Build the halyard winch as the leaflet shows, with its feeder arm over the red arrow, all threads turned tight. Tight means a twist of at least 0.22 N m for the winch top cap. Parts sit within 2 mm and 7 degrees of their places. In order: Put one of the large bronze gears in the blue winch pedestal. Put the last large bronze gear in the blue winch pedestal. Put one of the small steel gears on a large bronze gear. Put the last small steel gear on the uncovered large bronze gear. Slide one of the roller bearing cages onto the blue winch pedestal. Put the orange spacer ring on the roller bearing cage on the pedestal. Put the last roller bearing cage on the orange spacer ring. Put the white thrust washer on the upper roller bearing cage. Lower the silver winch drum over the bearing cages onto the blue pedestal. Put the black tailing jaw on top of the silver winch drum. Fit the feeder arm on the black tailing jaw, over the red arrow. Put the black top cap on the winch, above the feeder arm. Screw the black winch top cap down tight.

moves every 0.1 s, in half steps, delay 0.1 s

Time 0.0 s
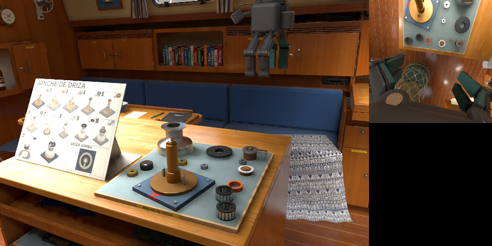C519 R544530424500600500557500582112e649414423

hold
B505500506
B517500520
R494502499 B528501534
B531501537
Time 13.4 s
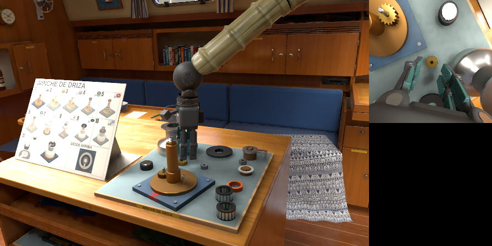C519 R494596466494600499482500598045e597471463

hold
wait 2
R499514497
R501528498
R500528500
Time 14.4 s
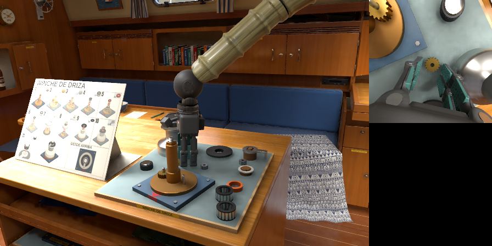C519 R494602465494600499482500598045e595474463

R500498500500498500482
hold
hold
hold
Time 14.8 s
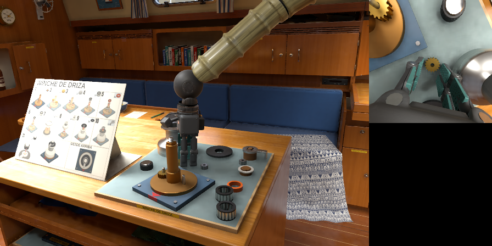C519 R494601466494600499481500598032e595474463

hold
R500500500500502500493
R500500500500502500504
hold
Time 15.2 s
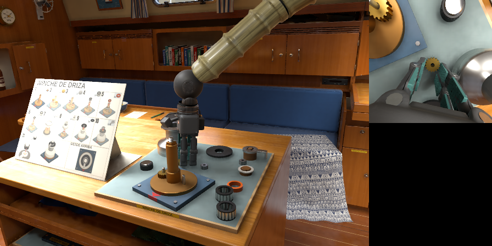C519 R494601466494600499482500598032e595474463

hold
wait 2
R501486494
R506472485500504500500
R517464462500512500500
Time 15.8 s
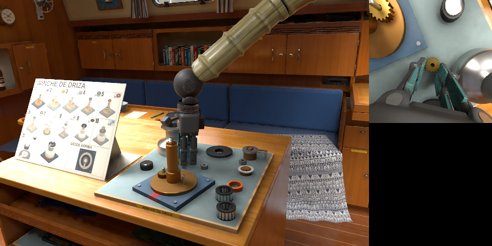C519 R495599464494600499483500599032e596471462

R527464439500520500500e508446475
R531468426501528498500e505438464
R529470421501532498500
R524470422500534500500
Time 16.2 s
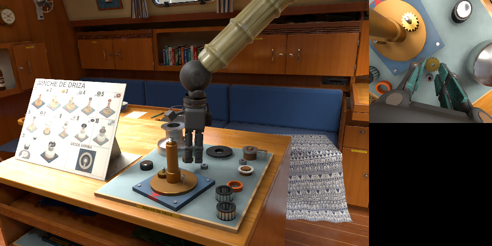C519 R500593451493600500500500600032e597461457

R515470422498534499500
R502470422498534499500
R488472422499532497500e475462435
R480476429501528498500e474474442
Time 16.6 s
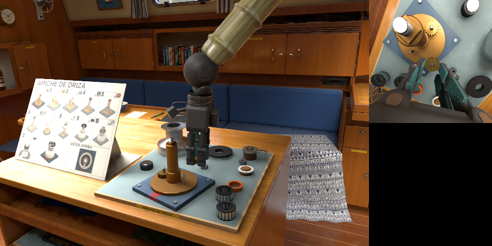C519 R502586435494600502526500597032e594448443

R476482441500522500500e474482451
R480492456499514502500e478492464
R485504472500508500500
R494510486498504499500
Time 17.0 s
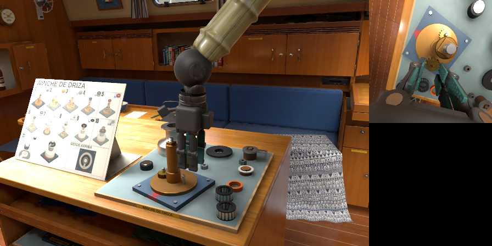C519 R497584422495600503540499592032e587444431

R498510495
R500506500499502502500
hold
hold
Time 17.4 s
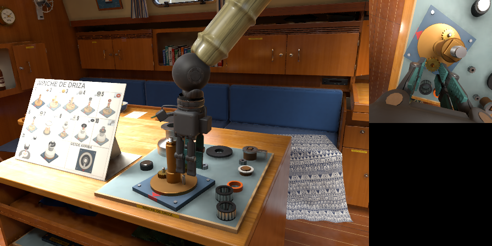C519 R497585422494600502542501591032e587445431

hold
hold
R499510502502500501500
R496520503
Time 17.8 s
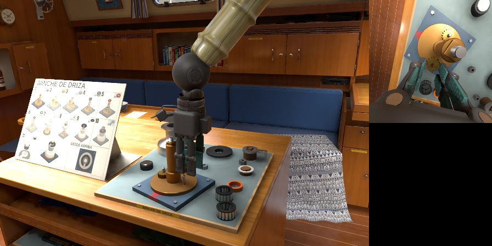C519 R497586422494600503542500591032e586445430

R496522500
R498516499
R500512500
R501514498
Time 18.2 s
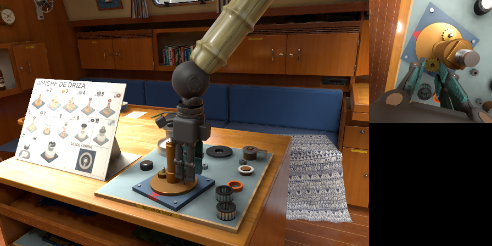C519 R496590422494600503542500591032e584447430

R500520500
R500526500
R500522500
R501516498
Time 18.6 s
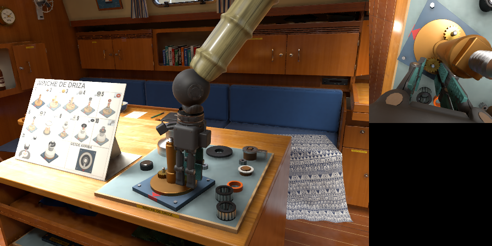C519 R496595422494600503542500591032e581450430

hold
R500502500
hold
hold
R500502500500500500510
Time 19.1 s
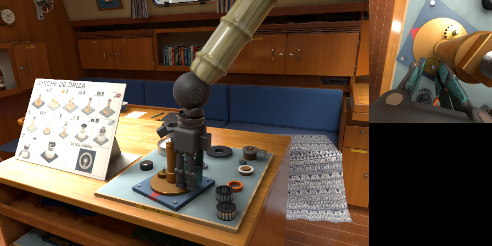C519 R496596422494600503542500591032e581450429

R500502500500500500507
hold
hold
hold
hold
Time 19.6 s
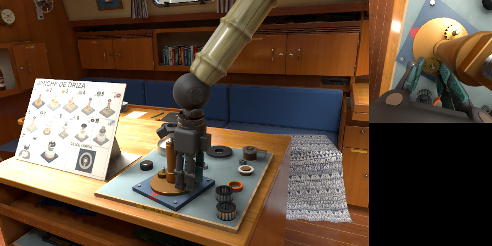C519 R496596422494600503542500591039e581451429

R501482498
R502464501500498500500
R515456514500492500500
R531462532499486497494e546482542
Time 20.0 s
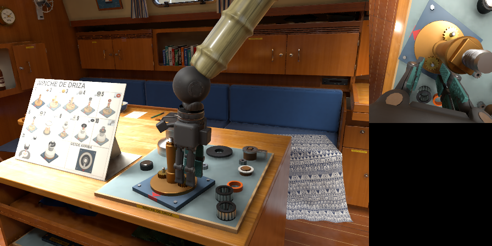C519 R497591423493600503540500592039e583448429

R549476550499476497500e557490563
R559488564499468497500e564498573
R562494563499464497500e565506571
R558494559500462496500e564510569
